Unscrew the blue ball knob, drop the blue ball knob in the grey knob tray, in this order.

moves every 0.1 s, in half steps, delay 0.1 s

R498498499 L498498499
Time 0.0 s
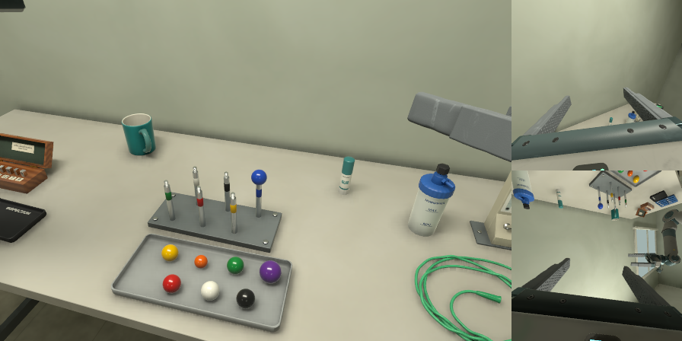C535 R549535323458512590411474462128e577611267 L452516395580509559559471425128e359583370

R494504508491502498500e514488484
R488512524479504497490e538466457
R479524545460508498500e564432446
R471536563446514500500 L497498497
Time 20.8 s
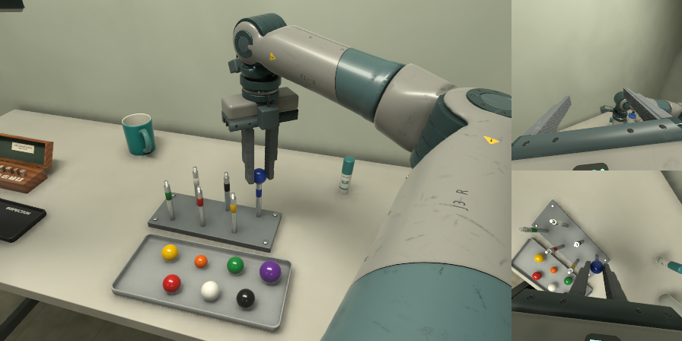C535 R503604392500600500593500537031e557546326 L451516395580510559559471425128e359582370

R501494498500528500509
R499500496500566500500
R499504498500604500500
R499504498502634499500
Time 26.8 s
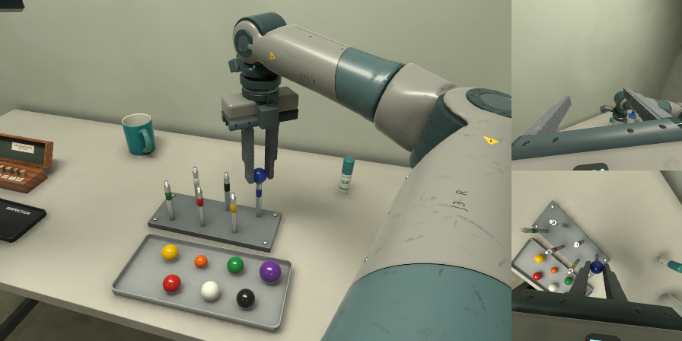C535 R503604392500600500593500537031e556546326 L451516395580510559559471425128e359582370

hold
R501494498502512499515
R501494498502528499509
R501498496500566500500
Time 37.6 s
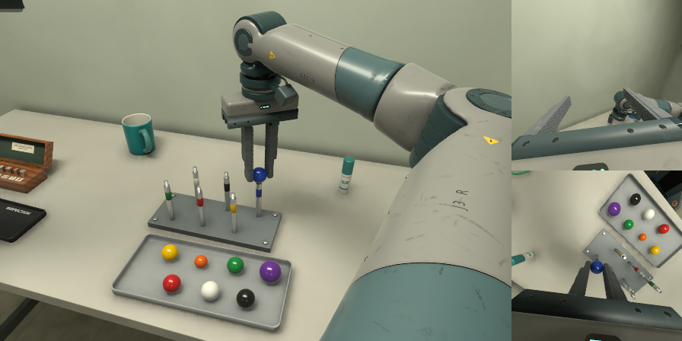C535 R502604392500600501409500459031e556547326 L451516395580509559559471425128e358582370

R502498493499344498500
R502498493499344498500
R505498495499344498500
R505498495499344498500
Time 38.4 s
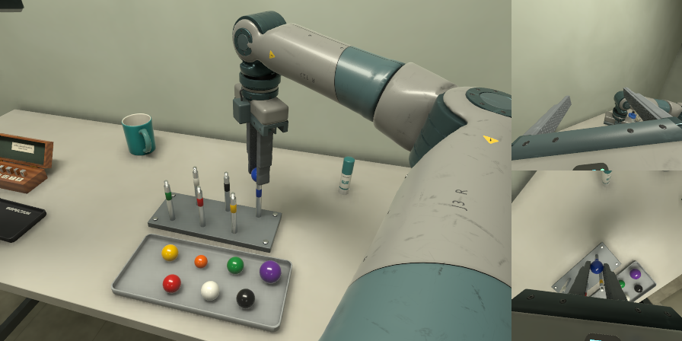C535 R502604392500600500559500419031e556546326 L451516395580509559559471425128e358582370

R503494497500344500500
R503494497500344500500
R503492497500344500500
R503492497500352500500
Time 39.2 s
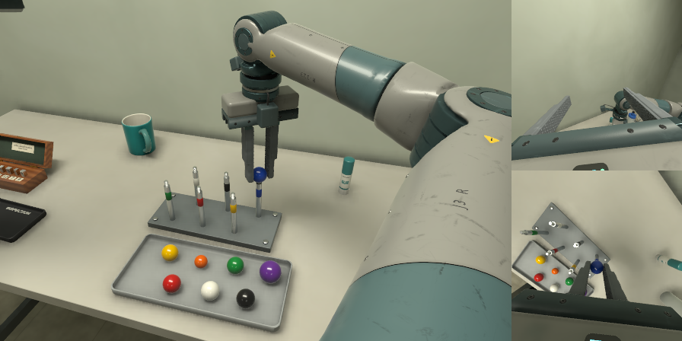C535 R503604392500600500593500536031e557546326 L451516395580510559559471425128e358582370

hold
hold
R501494498500510500515
R501496498500528500509
R501498496500566500500
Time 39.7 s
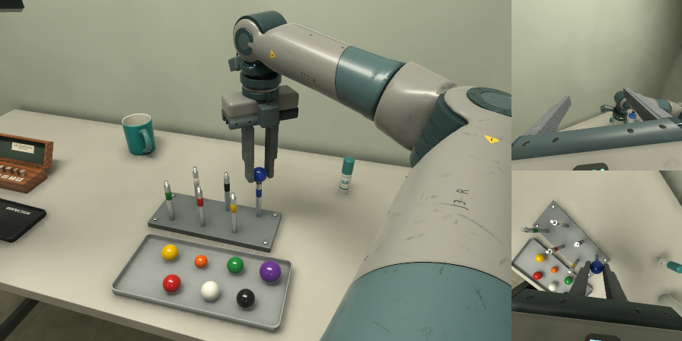C535 R503603392500600500594500535046e557546326 L451516395580509559559471425128e358582370

R499502496500606500500
R499502498500634500500
R499500498502648499500
R499500498500652500500
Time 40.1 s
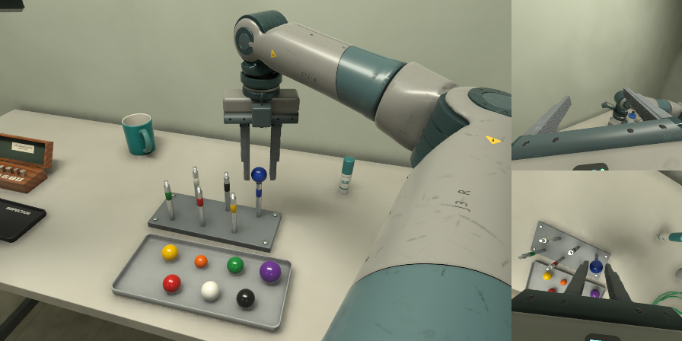C535 R503603392500600500598500482040e557546326 L451516395580510559559471425128e358582370

R499498498500654500500e495496503
R499498498500654500500
R499498498500654500500
R501498496500654500500
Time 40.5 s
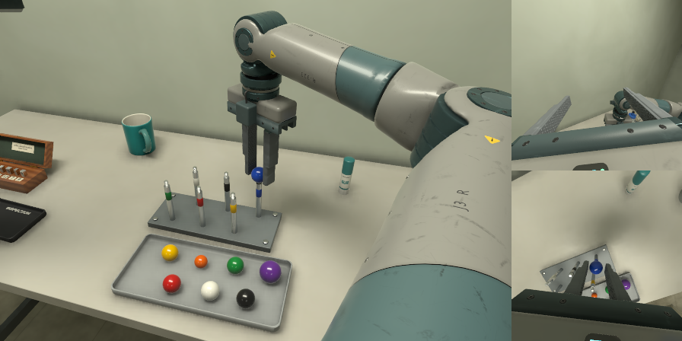C535 R503604392500600500553500415040e556546326 L451516395580509559559471425128e359582370

R501498496500654500500
R501498498502654499500
R499498498502654499500
R499498498502654499500
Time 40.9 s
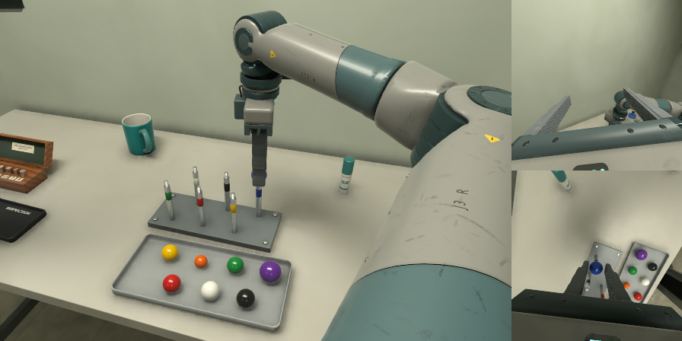C535 R503604392500600500472500404040e556546326 L451516395580510559559471425128e359582370

R499498498500654500500
R499498498500654500500
R499498498500654500500
R501498498502654499500
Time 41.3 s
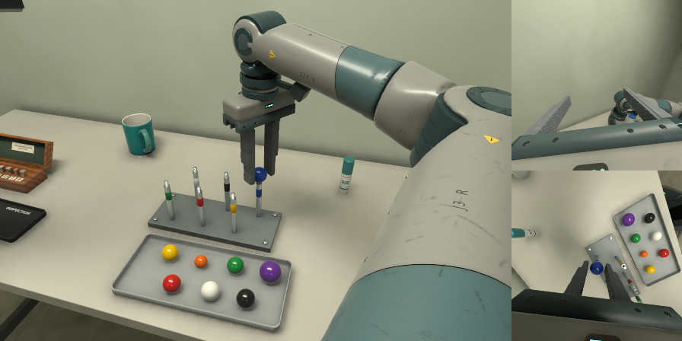C535 R503604392500600500410500456040e556546326 L451516395580510559559471425128e359582370

R501498498502654499500
R501498496502654499500
R499498496500654500500
R499498498500654500500
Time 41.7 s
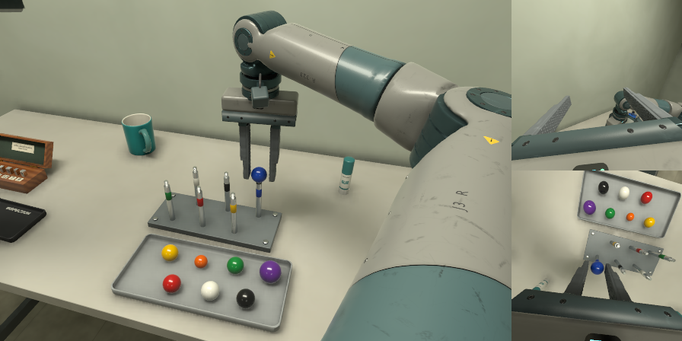C535 R503604392500600500407500538040e556546326 L451516395580509559559471425128e359582370

R499498498500654500500
R499498498502654499500
R499498498502654499500
R501498498502654499500
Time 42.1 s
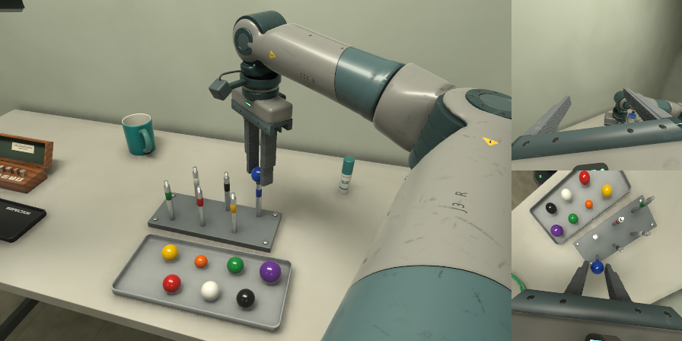C535 R503604392500600500466500594040e556547326 L451516395580510559559471425128e359582370

R501498498500644500500
hold
R499498498500536500485
R499498496500460500500
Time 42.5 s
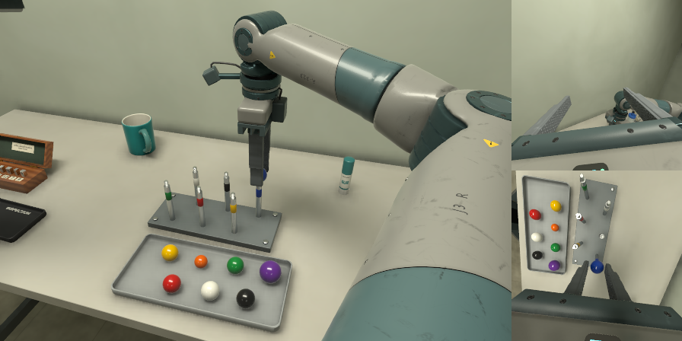C535 R503604392500600500534500594040e556547326 L451516395580510559559471425128e359582370

R499498496500404500500
R499498496500368500500
R499498496500352500500
R499498496500346500500
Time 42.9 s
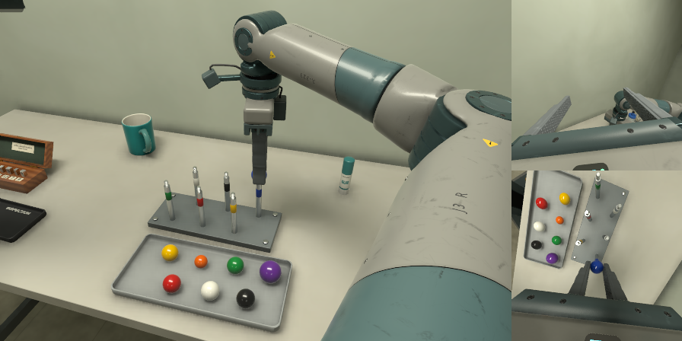C535 R503604392500600500489500599031e556547326 L451516395580510559559471425128e359582370

R498498494498344501490
R498498494498344501500
R500498494498344501500
R500498494498344501500
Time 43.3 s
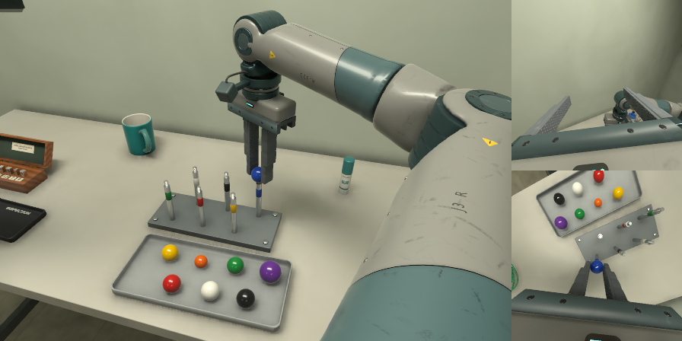C535 R503603392500600501419500559030e556547326 L451516395580510559559471425128e359582370

R500498494498344501500
R500498492498344499500e495496503
R502498491498344499500e495494503
R502498493499344498500e497496503
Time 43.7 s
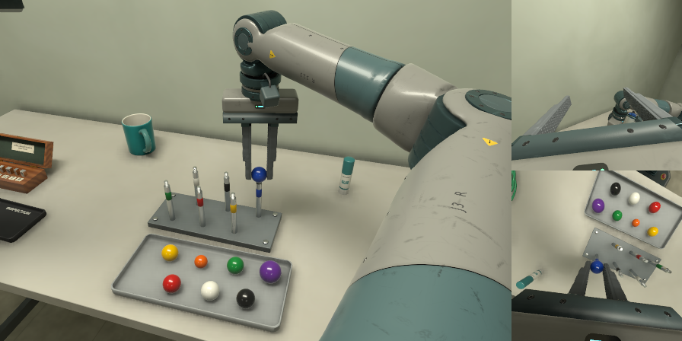C535 R502603392500600501402500479030e556546326 L451516395580510559559471425128e358582370

R502498493499344498500
R504498493499344498500
R504498493499344498500
R504498493499344498500
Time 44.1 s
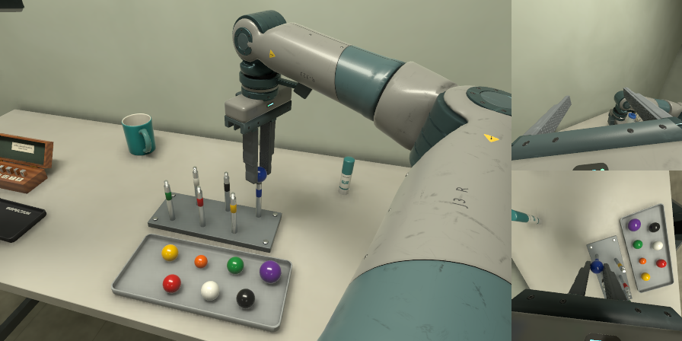C535 R502603392499600501441500419030e557546326 L451516395580509559559471425128e358582370

R505498495499344498500
R505498495499344498500
R505498495499344498500
R505496495499344498500
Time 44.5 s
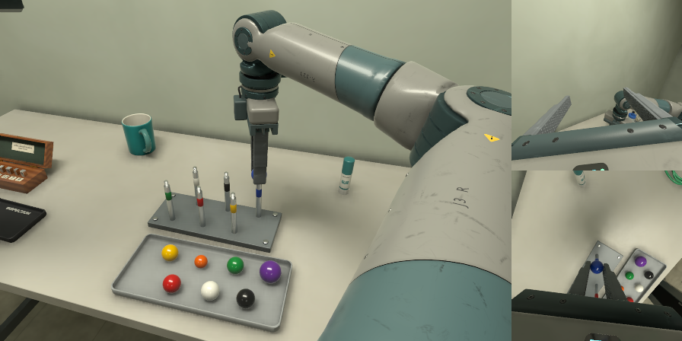C535 R502603392499600500531500405030e556546326 L451516395580509559559471425128e358582370

R505496497499344498500
R505494497499344498500
R503494497499344498500
R503492497500344500500
